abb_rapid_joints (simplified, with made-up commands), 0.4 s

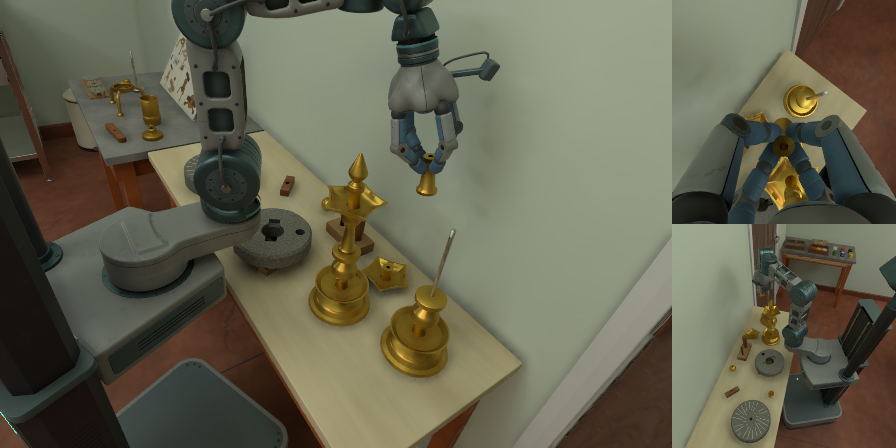R joints 21 28 -10 95 37 75 123, 373 -362 378, 7 -31 -95, -87 44 -21, 14, tips 0 -17 155, 16 0 156, 0 16 156, -16 0 156. Torso joints 572. Base. Camera -230 -562 698, 68 41 -61, 58 -81 10
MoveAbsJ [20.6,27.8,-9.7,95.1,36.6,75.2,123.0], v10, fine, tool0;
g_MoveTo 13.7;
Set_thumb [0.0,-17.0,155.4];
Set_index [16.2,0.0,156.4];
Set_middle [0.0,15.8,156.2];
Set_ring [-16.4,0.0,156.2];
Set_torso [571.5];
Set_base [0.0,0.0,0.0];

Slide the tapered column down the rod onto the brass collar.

MoveAbsJ [45.4,15.4,-7.5,91.4,6.4,82.9,125.9], v300, fine, tool0;
g_MoveTo 0.0;
Set_thumb [0.0,-7.2,150.4];
Set_index [-2.9,1.0,145.9];
Set_middle [-1.0,-4.1,144.3];
Set_ring [4.6,1.0,144.2];
Set_base [0.1,0.0,0.0];
